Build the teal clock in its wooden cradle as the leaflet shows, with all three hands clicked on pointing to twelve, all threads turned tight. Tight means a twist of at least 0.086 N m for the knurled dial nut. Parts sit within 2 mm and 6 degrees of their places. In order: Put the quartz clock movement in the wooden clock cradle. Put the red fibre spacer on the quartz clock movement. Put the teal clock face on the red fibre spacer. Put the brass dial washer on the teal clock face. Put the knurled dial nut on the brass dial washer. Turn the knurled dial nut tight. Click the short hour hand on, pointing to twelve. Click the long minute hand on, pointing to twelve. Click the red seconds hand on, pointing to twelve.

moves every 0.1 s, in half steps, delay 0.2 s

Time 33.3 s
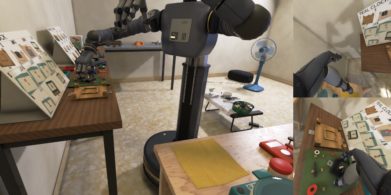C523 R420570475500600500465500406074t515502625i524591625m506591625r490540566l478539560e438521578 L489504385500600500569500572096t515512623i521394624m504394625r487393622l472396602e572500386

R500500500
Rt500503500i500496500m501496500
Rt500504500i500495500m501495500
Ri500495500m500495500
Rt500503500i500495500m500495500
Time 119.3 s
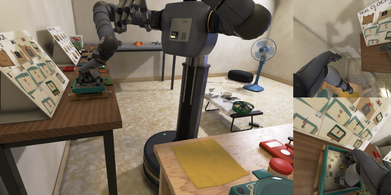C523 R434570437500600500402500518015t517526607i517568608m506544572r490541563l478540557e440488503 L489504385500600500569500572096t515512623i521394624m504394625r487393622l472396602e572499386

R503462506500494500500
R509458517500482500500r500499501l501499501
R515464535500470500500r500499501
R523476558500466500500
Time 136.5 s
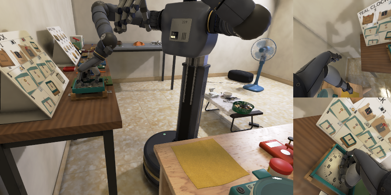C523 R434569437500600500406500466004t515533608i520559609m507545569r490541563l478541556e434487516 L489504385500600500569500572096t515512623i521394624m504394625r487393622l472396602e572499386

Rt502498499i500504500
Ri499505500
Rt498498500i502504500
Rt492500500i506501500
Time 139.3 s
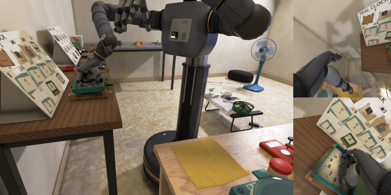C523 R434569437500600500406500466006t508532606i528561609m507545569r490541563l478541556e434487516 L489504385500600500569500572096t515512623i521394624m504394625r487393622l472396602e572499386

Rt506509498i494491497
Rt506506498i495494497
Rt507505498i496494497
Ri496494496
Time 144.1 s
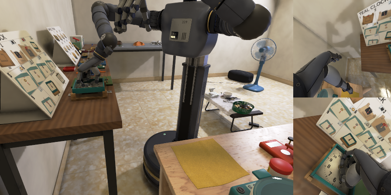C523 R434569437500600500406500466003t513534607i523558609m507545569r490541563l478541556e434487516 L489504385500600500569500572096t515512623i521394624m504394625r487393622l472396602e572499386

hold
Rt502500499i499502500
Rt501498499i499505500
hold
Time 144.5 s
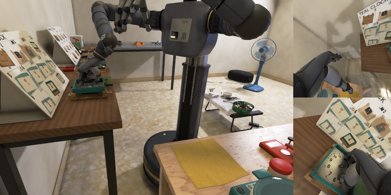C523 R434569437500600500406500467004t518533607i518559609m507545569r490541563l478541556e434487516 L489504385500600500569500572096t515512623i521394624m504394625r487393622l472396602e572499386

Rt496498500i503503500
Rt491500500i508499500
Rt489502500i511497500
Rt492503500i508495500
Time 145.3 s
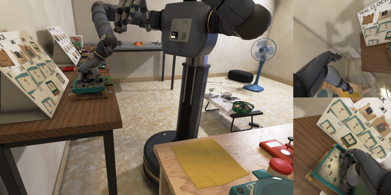C523 R434569437500600500406500466003t507534607i529558609m507545569r490541563l478541556e434487516 L489504385500600500569500572096t515512623i521394624m504394625r487393622l472396602e572499386

Ri496494497
Rt507506497
Rt507506497i495494496
Rt507506496
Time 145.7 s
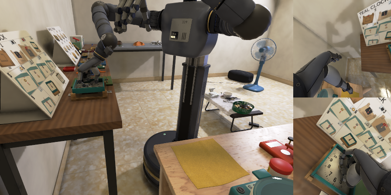C523 R434569437500600500406500466000t509536607i526557609m507545569r490541563l478541556e434487516 L489504385500600500569500572096t515512623i521394624m504394625r487393622l472396602e572499386

Rt508507496i496494496
Ri497493496
Rt507508495
hold
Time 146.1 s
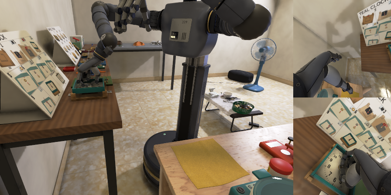C523 R434569437500600500406500466003t513534608i522559609m507545569r490541563l478541556e434487516 L489504385500600500569500572096t515512623i521394624m504394625r487393622l472396602e572499386

Rt502500499i499501500
Rt501498499i499504500
Ri499505500
Rt498498500i502504500
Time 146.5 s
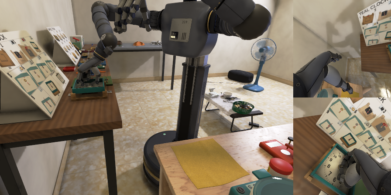C523 R434569437500600500406500466004t518533607i518559609m507545569r490541563l478541556e434487516 L489504385500600500569500572096t515512623i521394624m504394625r487393622l472396602e572499386

Rt493500500i506501500
Rt489501500i509497500
Rt490502500i509496500
Rt495504500i504495499
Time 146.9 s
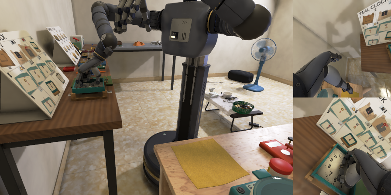C523 R434569437500600500406500466008t515531606i521564609m507545569r490541563l478541556e434487516 L489504385500600500569500572096t515512623i521394624m504394625r487393622l472396602e572499386

Rt502506499i499493498
Rt506509498i495491497
Rt507507498i495492497
Ri496494497
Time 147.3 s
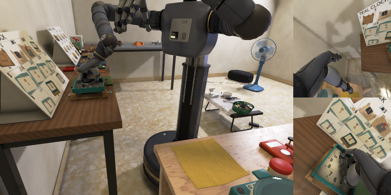C523 R434569437500600500406500466000t508536606i527556608m507545569r490541563l478541556e434487516 L489504385500600500569500572096t515512623i521394624m504394625r487393622l472396602e572499386

Rt506506497
Rt507506497i496494496
Ri495494496
Rt507506496
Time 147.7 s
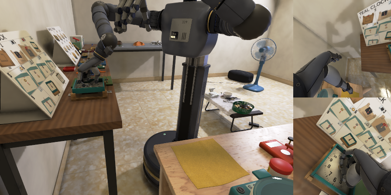C523 R434569437500600500406500466001t510535607i526557609m507545569r490541563l478541556e434487516 L489504385500600500569500572096t515512623i521394624m504394625r487393622l472396602e572499386

Rt507507496i496493496
Rt507508495
Ri499493496
Rt502500499i499500500
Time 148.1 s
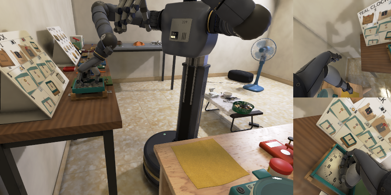C523 R434569437500600500406500466004t515533608i519559609m507545569r490541563l478541556e434487516 L489504385500600500569500572096t515512623i521394624m504394625r487393622l472396602e572499386

Rt502499499i500503500
Rt502498499i500505500
Rt500498500
Rt495499500i504502500
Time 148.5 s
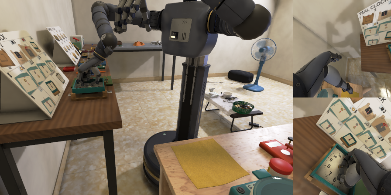C523 R434569437500600500406500466005t518532606i518561609m507545569r490541563l478541556e434487516 L489504385500600500569500572096t515512623i521394624m504394625r487393622l472396602e572499386

Rt490501500i508498500
Rt489502500i510496500
R500500500t492503500i506495499
Rt499505500i501494499
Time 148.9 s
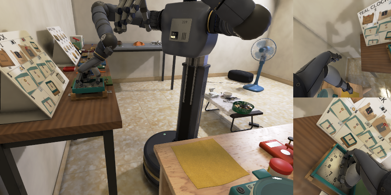C523 R434569437500600500406500466007t511532606i524563609m507545569r490541563l478541556e434487516 L489504385500600500569500572096t515512623i521394624m504394625r487393622l472396602e572499386

Rt504508498i496492497
Rt507509498i495491497
Rt507506498i496494497
hold
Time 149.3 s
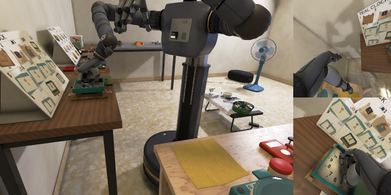C523 R434569437500600500406500466000t507536606i527556608m507545569r490541563l478541556e434487516 L489504385500600500569500572096t515512623i521394624m504394625r487393622l472396602e572499386

Rt507505497i495494496
Rt507506496
Rt508506496i496494496
Rt508507496i496494496
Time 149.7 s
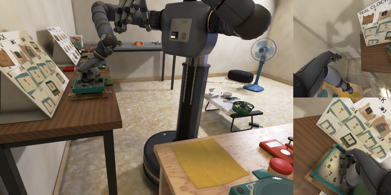C523 R434569437500600500406500466001t509535607i525557609m507545569r490541563l478541556e434487516 L489504385500600500569500572096t515512623i521394624m504394625r487393622l472396602e572499386

Rt507508495
Rt506508495
Rt505508496
Rt502499499i499501500
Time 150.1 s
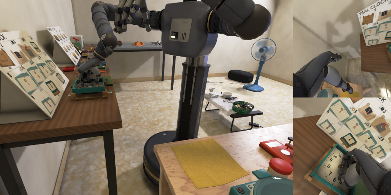C523 R434569437500600500406500466004t516533607i519559609m507545569r490541563l478541556e434487516 L489504385500600500569500572096t515512623i521394624m504394625r487393622l472396602e572499386

Rt502498499i499504500
Rt501498499i499505500
Rt497498500i502504500
Rt492500500i507500500
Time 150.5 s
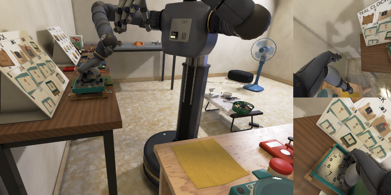C523 R434569437500600500406500466005t518532606i518560609m507545569r490541563l478541556e434487516 L489504385500600500569500572096t515512623i521394624m504394625r487393622l472396602e572499386

Rt489502501i510497500
Rt490503501i508496500
Rt496504500i503495499
Rt502507498i497492498
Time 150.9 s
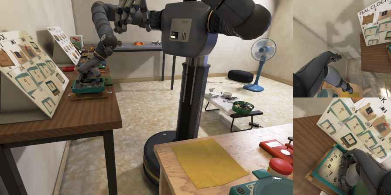C523 R434569437500600500406500466006t509532607i527562609m507545569r490541563l478541556e434487515 L489504385500600500569500572096t515512623i521394624m504394625r487393622l472396602e572499386

Rt507509497i495491497
Rt507506498
Ri496494497
Rt507505497
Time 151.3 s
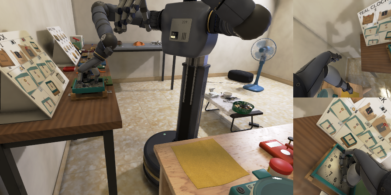C523 R434569437500600500406500466000t507536606i527556608m507545569r490541563l478541556e434487515 L489504385500600500569500572096t515512623i521394624m504394625r487393622l472396602e572499386

Rt507506497i496494496
Rt508506496i496494496
Rt508507496i496494496
Rt507507496i496493496
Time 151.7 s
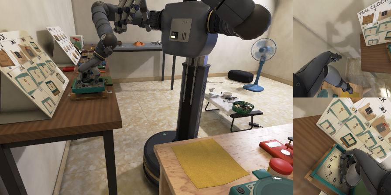C523 R434569437500600500406500466002t511534607i525558609m507545569r490541563l478541556e434487516 L489504385500600500569500572096t515512623i521394624m504394625r487393622l472396602e572499386

Rt506508495i497493496
Rt505508496
Rt503500499i499500499
Rt502499499i499503500
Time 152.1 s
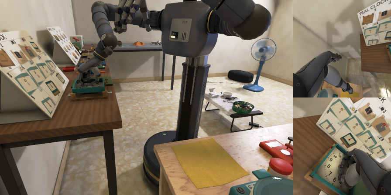C523 R434569437500600500406500466004t516533607i519559609m507545569r490541563l478541556e434487516 L489504385500600500569500572096t515512623i521394624m504394625r487393622l472396602e572499386

Rt501498499i499505500
Rt499498499i501504500
Rt494499500i505502500
Rt490501500i509498500
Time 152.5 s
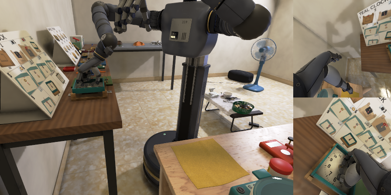C523 R434569437500600500406500466006t518532606i518562609m507545569r490541563l478541556e434487516 L489504385500600500569500572096t515512623i521394624m504394625r487393622l472396602e572499386

Rt489502501i510496500
Rt494503500i506495499
Rt500506499i499493498
Rt505509498i495491497
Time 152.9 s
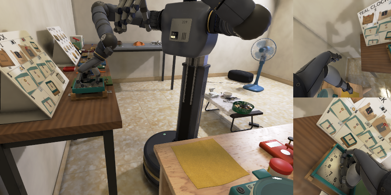C523 R434569437500600500406500466005t507532606i528561609m507545569r490541563l478541556e434487515 L489504385500600500569500572096t515512623i521394624m504394625r487393622l472396602e572499386

Rt506509498i494491497
Rt507506499i496494498
Rt507505498
Rt507505497i496494496
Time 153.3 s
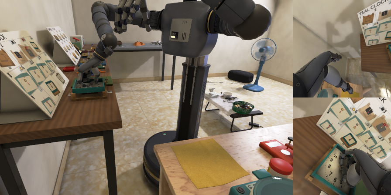C523 R434569437500600500406500466000t507536607i527556608m507545569r490541563l478541556e434487516 L489504385500600500569500572096t515512623i521394624m504394625r487393622l472396602e572499386

Rt508506496
Ri496494496
Rt507507496i496494496
Rt507508496
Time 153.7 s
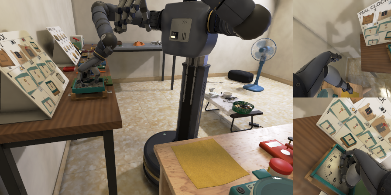C523 R434569437500600500406500466002t511534608i524558609m507545569r490541563l478541556e434487516 L489504385500600500569500572096t515512623i521394624m504394625r487393622l472396602e572499386

hold
hold
Rt502499499i499502500
Rt502498499i499505500
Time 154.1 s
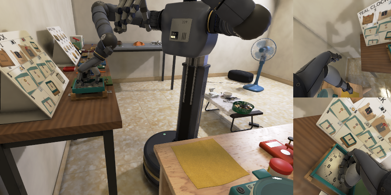C523 R434569437500600500406500467004t516533608i519559609m507545569r490541563l478541556e434487516 L489504385500600500569500572096t515512623i521394624m504394625r487393622l472396602e572499386

Rt501498499
Rt496499500i503503500
Rt491500500i508499500
R500500502t489502500i510497500
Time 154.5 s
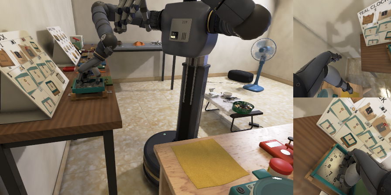C523 R434569437500600500406500466007t519531606i518563609m507545569r490541563l478541556e434487516 L489504385500600500569500572096t515512623i521394624m504394625r487393622l472396602e572499386

Rt492503500i507496500
Rt498505500i502494499
Rt503507499i497492498
Rt506509498i495491497
